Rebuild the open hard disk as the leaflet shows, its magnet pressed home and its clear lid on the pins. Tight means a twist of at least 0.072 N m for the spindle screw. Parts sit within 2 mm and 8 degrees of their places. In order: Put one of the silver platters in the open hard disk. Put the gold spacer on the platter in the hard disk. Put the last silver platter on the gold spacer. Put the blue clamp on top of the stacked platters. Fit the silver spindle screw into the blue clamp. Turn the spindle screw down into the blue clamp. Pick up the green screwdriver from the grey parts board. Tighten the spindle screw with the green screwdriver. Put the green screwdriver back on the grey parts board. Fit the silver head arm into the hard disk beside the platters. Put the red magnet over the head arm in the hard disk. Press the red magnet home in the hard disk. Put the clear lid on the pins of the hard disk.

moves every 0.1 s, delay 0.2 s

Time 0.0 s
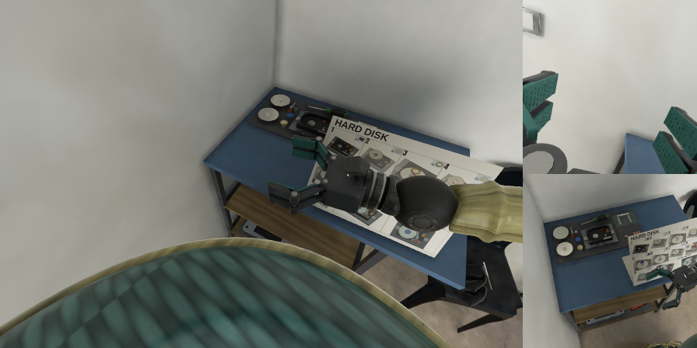C553 R510586316411512544544501590112e661538238 E540553

hold
B502500504
B506500514
B512500528
R499501503 B518501542
B523501554
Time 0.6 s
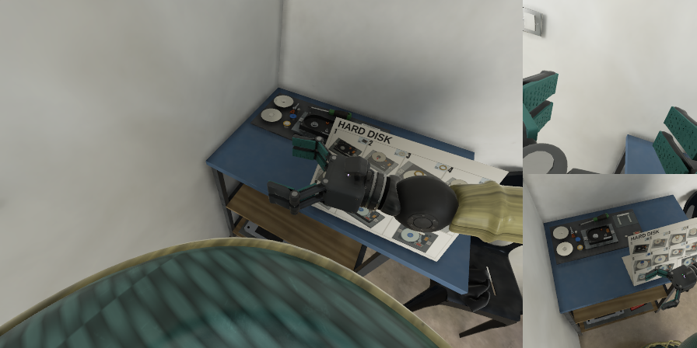C553 R510586317411512544544501590112e661538238 E540553

B527502562
B530502569
B532502573
R499500501 B533502574
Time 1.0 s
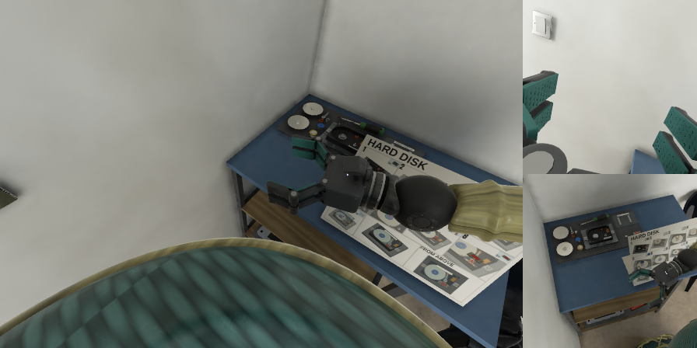C553 R510586317411512544544501590112e660538238 E540553

B532502572
B530502568
B526502560
B522501549
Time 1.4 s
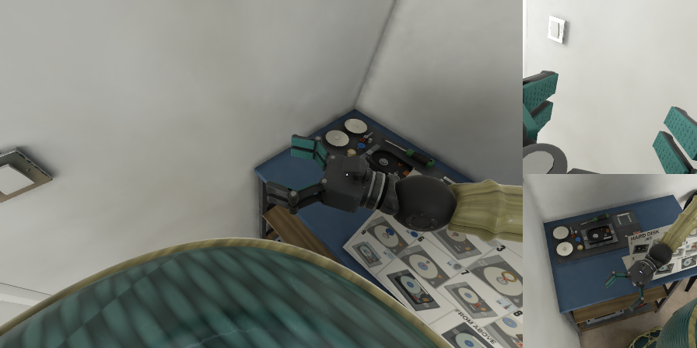C553 R509586317411512544544502590112e660538238 E540553

B517501537
R500499498 B511501524
B504500511
R500500498
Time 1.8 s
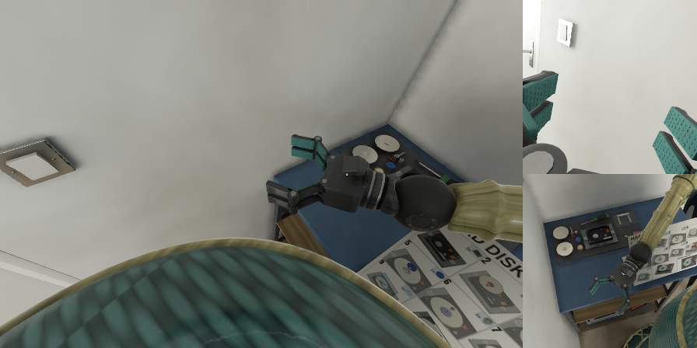C553 R509586316411512544544502590112e660538238 E540553

R500500498
hold
hold
hold
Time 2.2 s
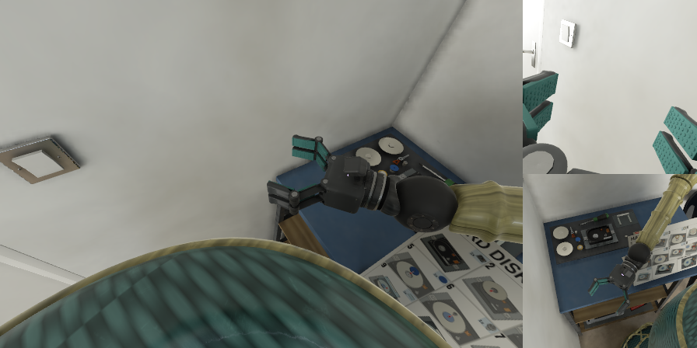C553 R510586316411512544544501590112e661538238 E540553

hold
hold
hold
E498500
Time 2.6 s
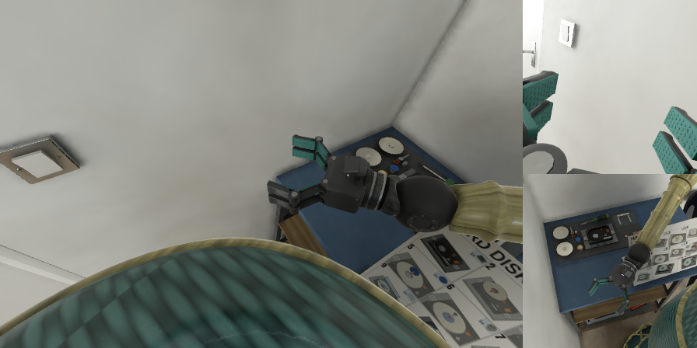C553 R510586316411512544544501590112e661538238 E540553

E482497
E453493
E418488
E389484
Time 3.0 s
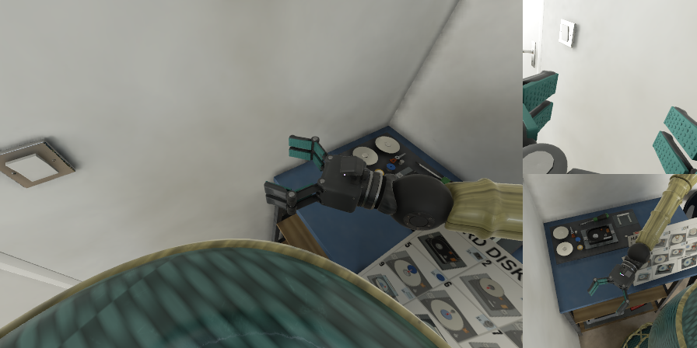C552 R504586317408512538538501592112e660539248 E536552

E373482
E373482
E391484
E423488
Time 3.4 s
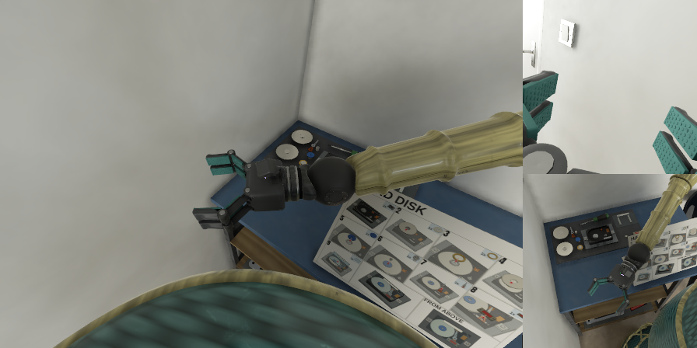C548 R462588309401512489490501599112e631540323 E508548

hold
hold
hold
hold
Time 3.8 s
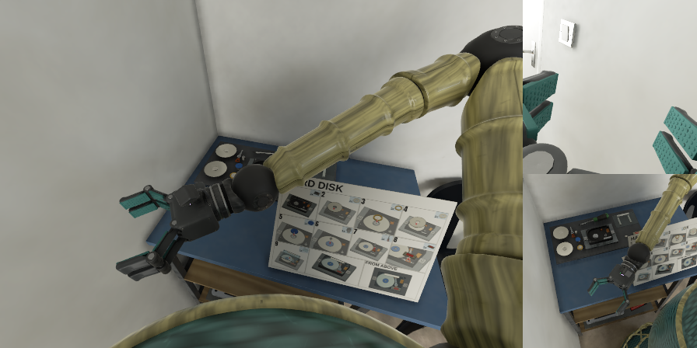C546 R442589296407512464464501593112e602541354 E493546

hold
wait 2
R499501501
R497504507500501498500
R493510518500502495500
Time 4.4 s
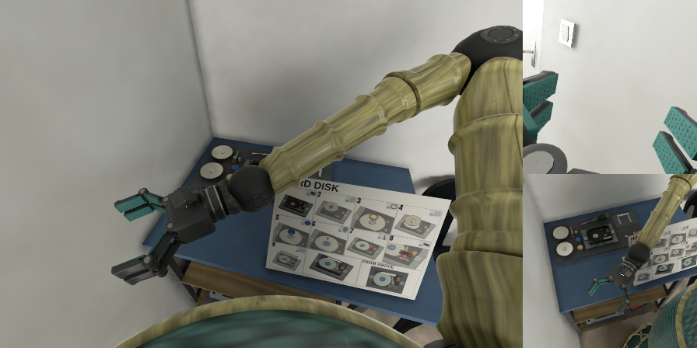C546 R442589296408512464464501593112e602541354 E492546

R489517532501504491500
R486524546501507488500
R486529560501509485500
R487534573501512482500
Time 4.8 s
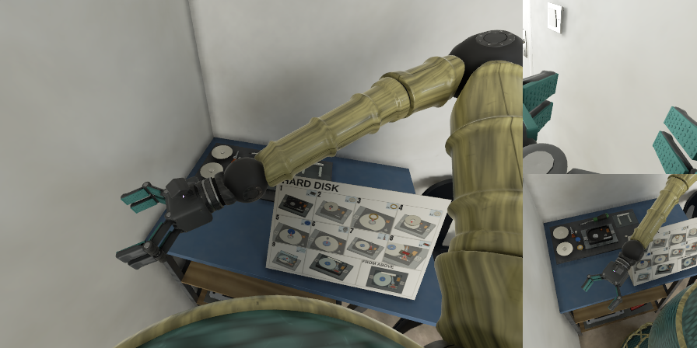C546 R438596309408523469470505595112e600542355 E492546

R493537587501516480500e491488500
R497536596501519478500e490485500
R504536602501522478500e492493501
R513533606501525479500e493494501
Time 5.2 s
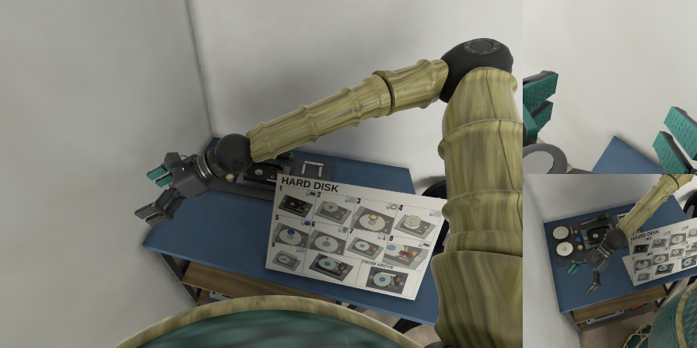C546 R435612343414549488492511599112e599546357 E492546

R522529604501526480500e493497502
R527523596501526481500e494498502
R529518586501525484500e493499502
R529513572501523487500e494500502
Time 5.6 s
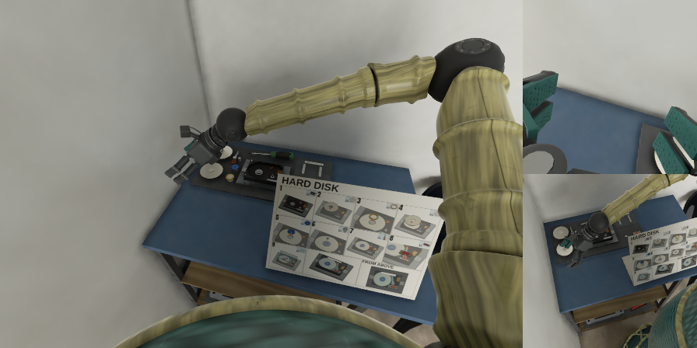C546 R444625386432571515530509595112e596547358 E492546

R527508557501519490500e494501502
R521505541502514492500e496499501
R513503523502509495500e495498501
R505500509
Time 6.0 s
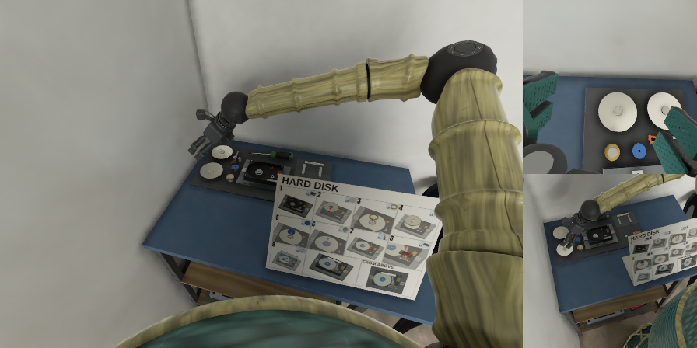C546 R456629411450581531555502583112e595548359 E492546

hold
hold
hold
hold
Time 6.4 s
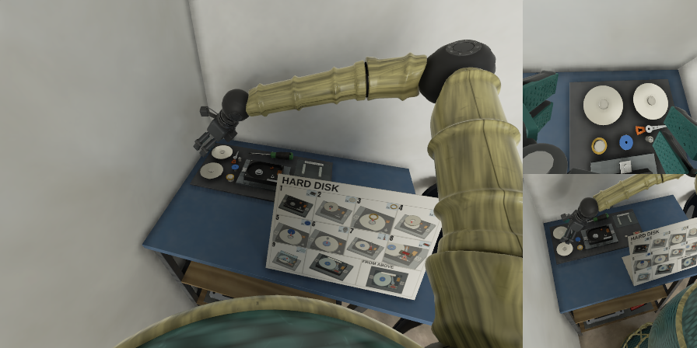C546 R458629413452581534558500581112e594547359 E492546

hold
hold
R499499499
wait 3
R495511504500500500495
R490524508
R485538512500501499500
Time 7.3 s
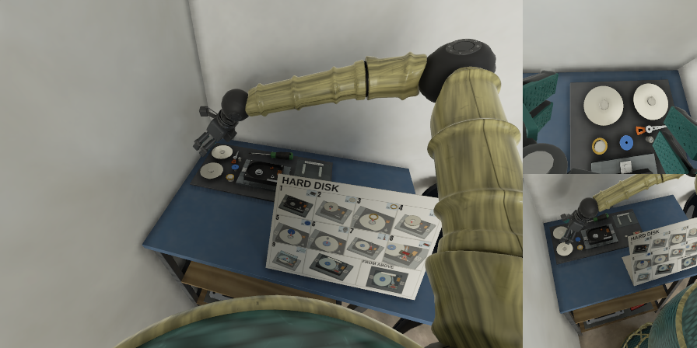C546 R457629413452581534558500581112e593548359 E492546

R483545515
R483549514
R486545512500501500500e480530509
R492535508
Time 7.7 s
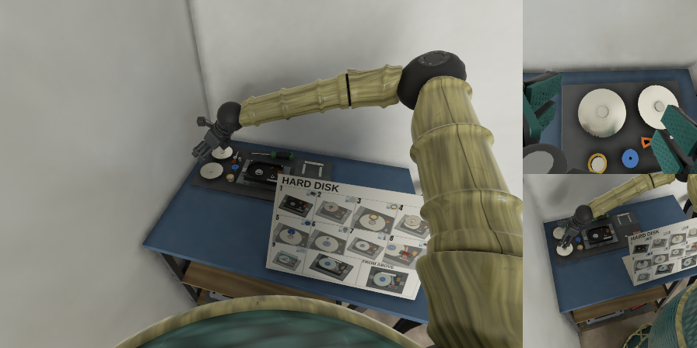C546 R451646419453582534559500581107e583558364 E492546

R496525504
R499512501
hold
hold
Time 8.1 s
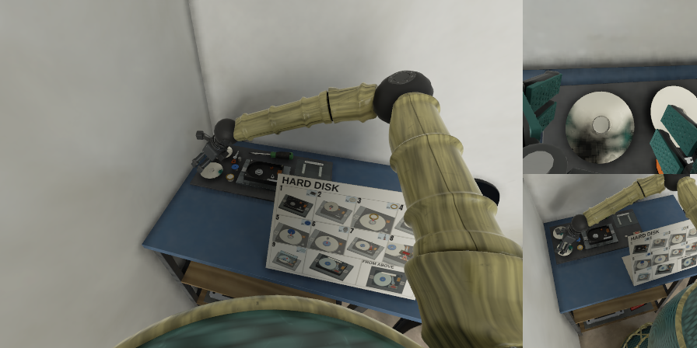C546 R448660422454582534559500581107e579565366 E492546

R499508500501500499500
R499516500501499499500
R499518500
R500513500
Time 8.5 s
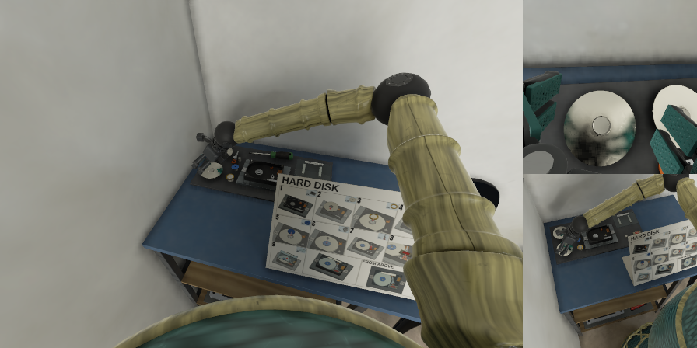C546 R448662422454582535559499581107e578567367 E492546

R500508499
R500504499
hold
hold
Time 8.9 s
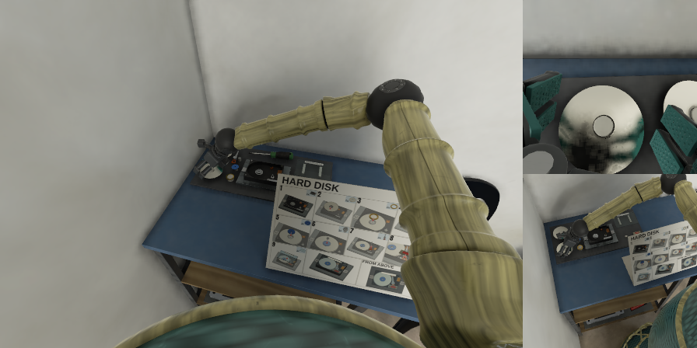C546 R448667422454582535559499581107e577569367 E492546

R500500500
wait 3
R500500500500500500482
hold
hold
